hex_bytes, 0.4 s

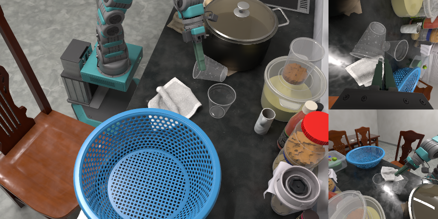R 152 853 798, 24 79 -57, 31 -62 -72, 4. Camera 1778, 2 81 58, 100 -2 0

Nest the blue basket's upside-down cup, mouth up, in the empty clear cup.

86D9427287387AC493ECF
